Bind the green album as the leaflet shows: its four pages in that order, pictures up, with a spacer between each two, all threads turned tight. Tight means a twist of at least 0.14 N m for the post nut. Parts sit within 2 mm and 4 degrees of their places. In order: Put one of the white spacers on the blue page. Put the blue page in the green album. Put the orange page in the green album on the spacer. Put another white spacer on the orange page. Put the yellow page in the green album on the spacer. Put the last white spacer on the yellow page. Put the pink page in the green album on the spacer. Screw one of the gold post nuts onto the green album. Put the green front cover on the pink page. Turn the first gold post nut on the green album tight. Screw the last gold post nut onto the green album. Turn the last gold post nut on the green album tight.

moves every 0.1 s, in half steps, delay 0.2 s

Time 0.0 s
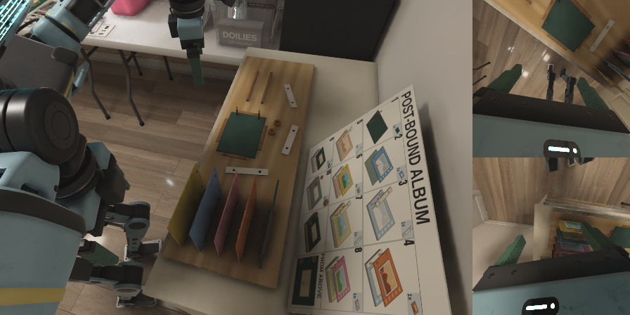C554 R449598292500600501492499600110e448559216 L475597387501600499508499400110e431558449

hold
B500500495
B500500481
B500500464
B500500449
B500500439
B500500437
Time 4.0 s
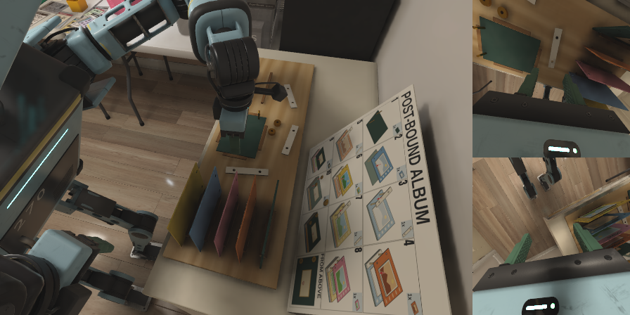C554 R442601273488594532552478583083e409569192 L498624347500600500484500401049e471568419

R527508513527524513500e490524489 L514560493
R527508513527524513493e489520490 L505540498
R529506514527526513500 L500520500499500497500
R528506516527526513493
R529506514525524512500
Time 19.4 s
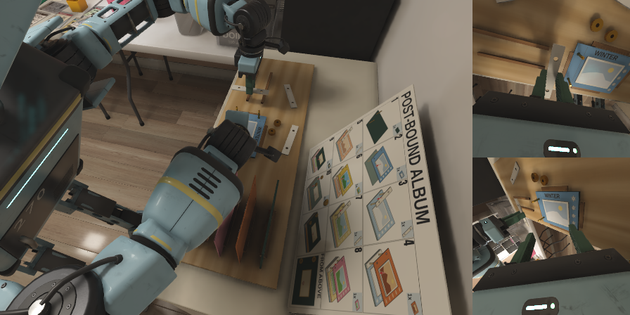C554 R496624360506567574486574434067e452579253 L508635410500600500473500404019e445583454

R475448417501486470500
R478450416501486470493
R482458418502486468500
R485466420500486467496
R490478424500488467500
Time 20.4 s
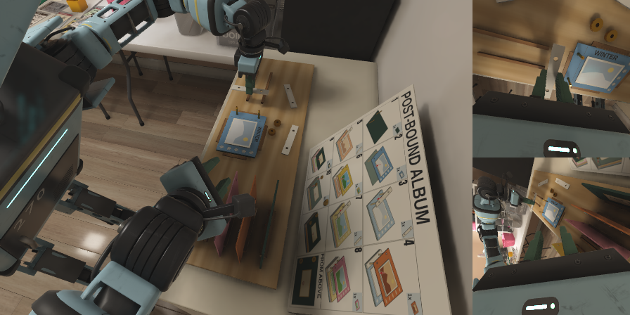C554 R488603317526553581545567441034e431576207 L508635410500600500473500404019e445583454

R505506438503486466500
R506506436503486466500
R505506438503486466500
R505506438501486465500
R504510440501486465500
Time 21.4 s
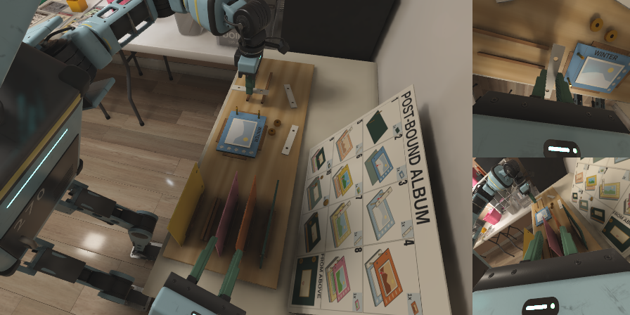C554 R492607283532529590588525461034e411605191 L508635410500600500473500404019e445583454

R504584506503488470500
R504584515500490476500
R506564520501494485500
R506538520501498494500
R505518513499500497500
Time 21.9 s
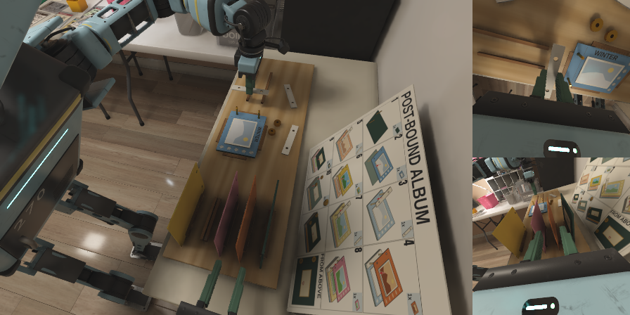C554 R493627282529518594595500470034e408622194 L508635410500600500473500404019e445583454

hold
R500500500500500500500
R500500500
hold
hold
hold
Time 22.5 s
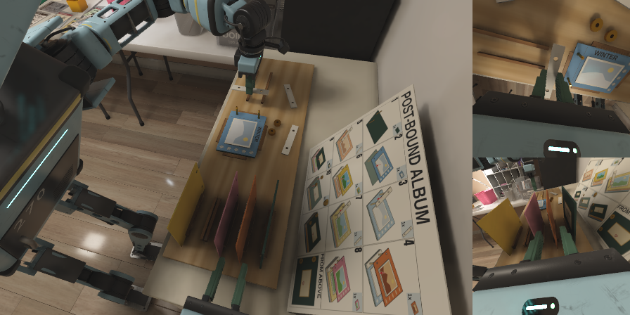C554 R494632284529517594596497471034e409626197 L508635410500600500473500404019e445583454

R503502508500500500495 L496502485
R507504517502498501500 L493504468501500503500
R512504526 L490506451
R513504528 L488508441501500503500
R510504525 L490512451501502503500
R507504519500500500489 L494514471
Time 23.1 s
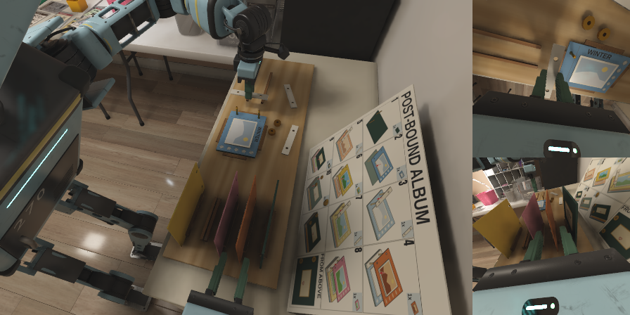C554 R495633288528516595596498472030e411627199 L507636403499600500473500404019e447582452

L496514485499500502500
R500500504500500500482 L498512495
L500510500
L501508503
L501510503
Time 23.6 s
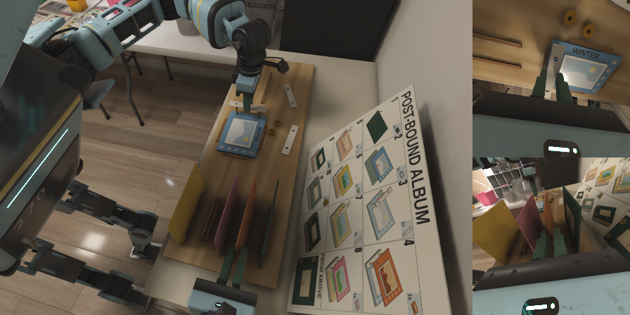C554 R496634292528516595596498472004e414628201 L505639396497600501472500404019e451582449

L500510500
hold
L500502500
hold
hold
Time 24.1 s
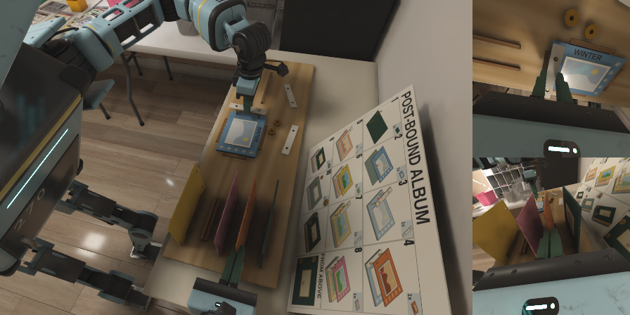C554 R496634292528516595596498472001e414628201 L506642396497600501472500404019e451583449

hold
R500484500 L500514500
R498466499 L500528500e501500498
R498444499 L500532500
R499430502499502502500 L500526500
R503416512501502507500 L498518499
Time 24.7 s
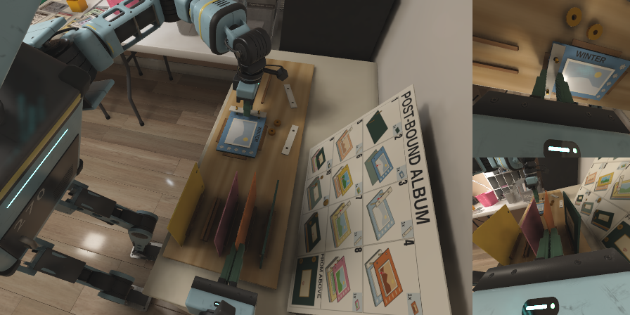C554 R496629292528516595596498472001e414626201 L506646396497600501472500404019e452583449

R508408526501504516500e533434496 L498506499500500500510
R513414542501506525500e543422503 L500502500500500500504
R517428552503508530500
R514450558503508535500
R509468555503510535500 L501496503
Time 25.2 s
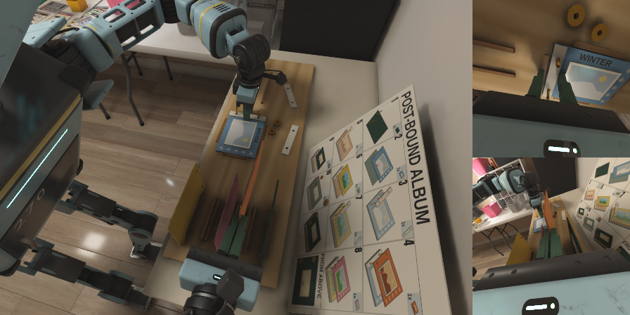C554 R498607299528520594594511469001e421611199 L505649396497600501472500404023e452584449

R503484555503510535500 L499484502
R498496555503510535500 L501468503
R498502555502508537500 L504450511
R496506554502508537500 L506442525501500498500
R496508554503510535500 L509454546499500497500
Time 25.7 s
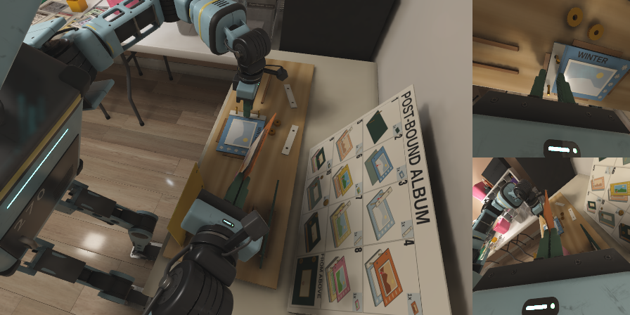C554 R499601314528528592583542462001e431596206 L506644396497600501472500404023e451583449

R495508553503510535500 L513474562499500497500
R496506556503508535500 L513488557499500497500
R496506556502508537500 L508492539501500498513
R494506555502508537500 L505496518
R495506553503510535500e523458544
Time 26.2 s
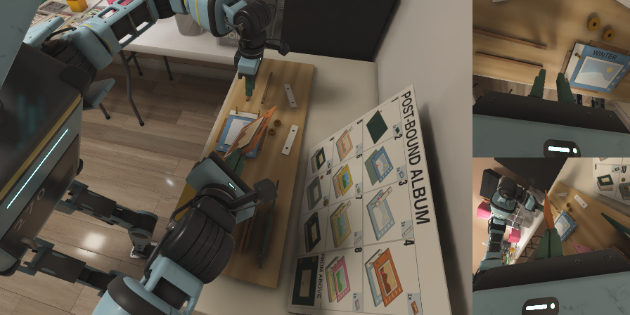C554 R497603329524535591561568458001e438586215 L508635409499600500472500404023e446583453

R494508555503510535500
R496508556501508534500
R496512556503508535500
R498516555503508535500
R499524553502508537500
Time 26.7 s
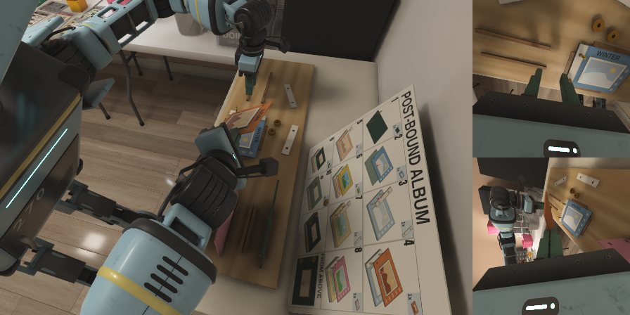C554 R495605344518541590532584455001e444577227 L508635411499600501472500404036e445583454

R502532552502508537500
R505544549503510535500
R506550547502508532500
R507544537501506525500
R506532525503504517500
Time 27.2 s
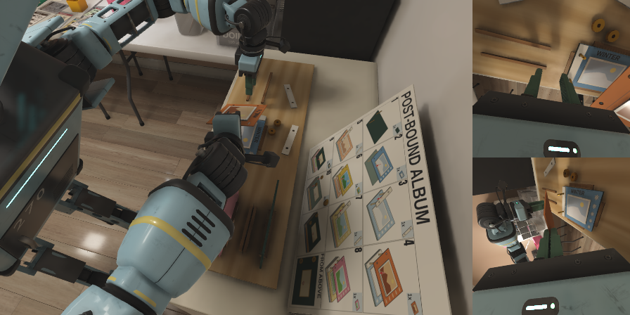C554 R495614358511544589498590456001e450578242 L508635410499600501472500404036e445583454

R504516511
hold
R500500500
hold
hold
hold
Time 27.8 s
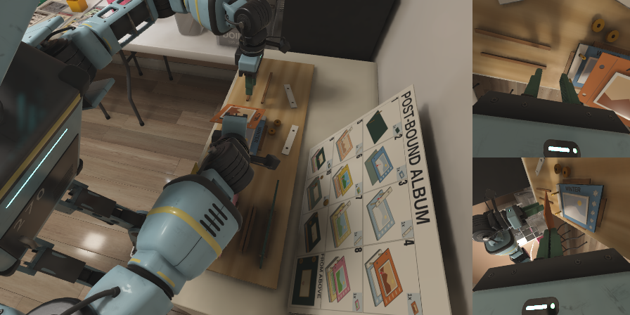C554 R496620363508544589488589457001e452583248 L508635410499600501472500404036e445583454

R500500500499500502500
hold
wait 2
R505506513 L514500493498490499500
R508512526501500498500 L530500488498480499500
R508518526 L543500485500472500500e534486472
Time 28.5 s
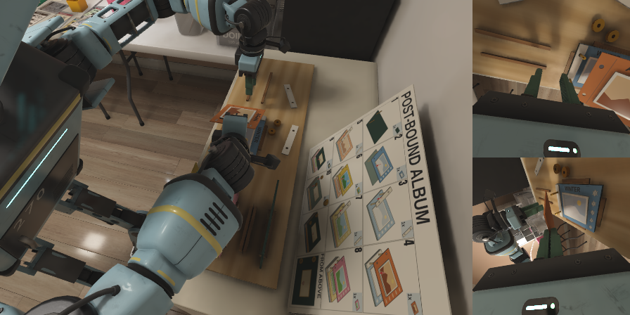C554 R496620363508545589487589456001e452583248 L509635410500600500473500404036e445583454

R507520517504500497500 L549500481502466501500e539484465
R504518506 L552498479501464498500e540484462
R502512501 L551500478501464498500
R500508500 L552500480501466498500
R500510500 L552500480500466500500
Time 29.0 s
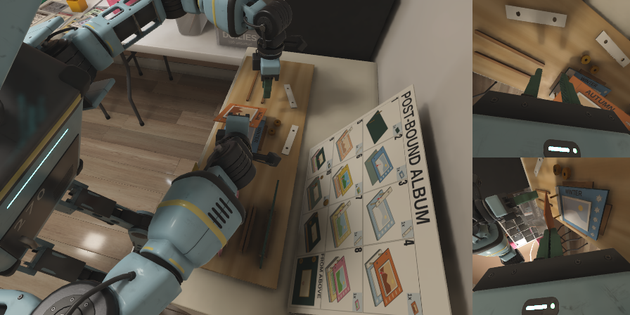C554 R498624368508543590488590458001e453588253 L521635406500600500502500400036e454580446

R500510500 L552500479500464500500
R500510500 L549500477501464498500
R498512499 L544500477501464498500
R498510499 L537500473501464498500
R500510500499500502500 L528502469501464498500
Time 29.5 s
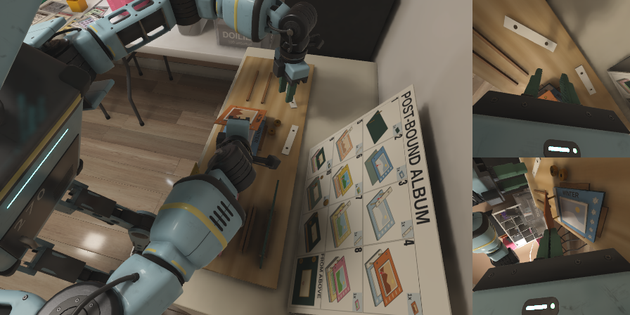C554 R498627368508543590488590458001e453590253 L535635400500600500535500406036e464579435

R502512501497500501500 L520502463499464497500
R500512500497500501500 L510502460498464499500
R500510500497500501500 L502504459500466500500
L494504453502466501500
L487504449500464500500e509490482
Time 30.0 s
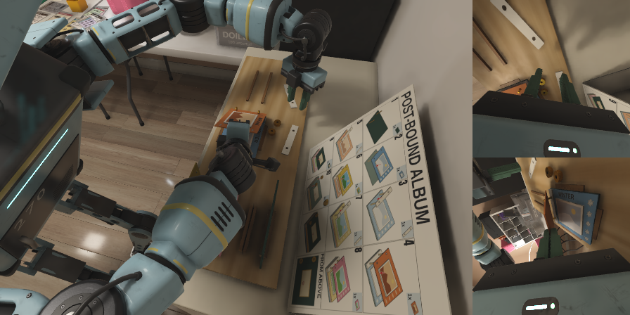C554 R498630368508544589488589457001e453591254 L541635391500600499564499423036e470579425

L483504448501464498500
R500500500 L482506449501466498500
L483512448500466500500
L487520454500468500500
L491526469500478500500
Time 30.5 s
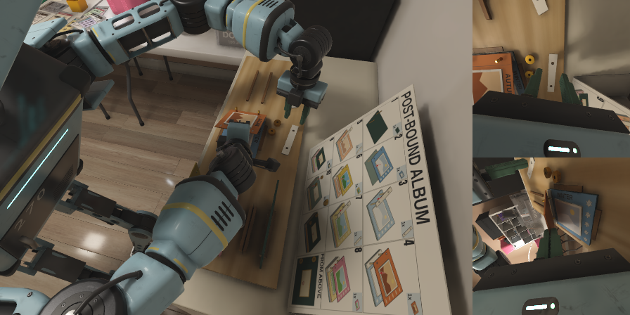C554 R498631368508545589488589457001e453591254 L537637377500600500585500448036e473577421

L495528487
L499520497
hold
hold
hold
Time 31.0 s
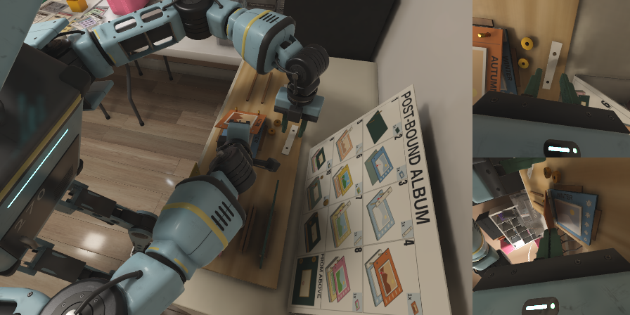C554 R498631368508545589488589456001e453591254 L536643371500600500592500460036e474579418

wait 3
R500500500500500500510 L498510499
R500500500500500500526 L498522499500498500500
R500498500495500502500 L497530501
R501498503489500504529 L497530501
R502500505487500505500 L500526500
R502504505485500504522 L500520500
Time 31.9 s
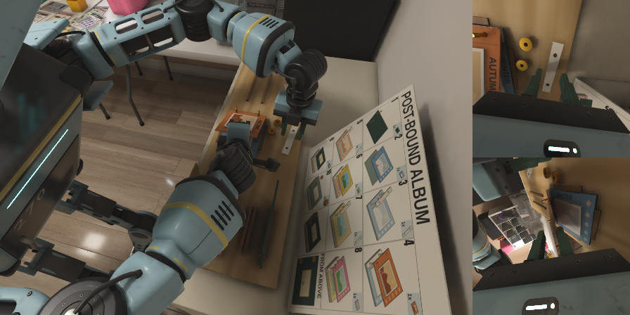C554 R498631368507546588487588455027e453590255 L535646371500600500592500460036e474581418

R502504505485500504500 L500512500
R501506507485500504522 L500504500500500500464
R503508508487500505500
R503508508487502505500
R502506505
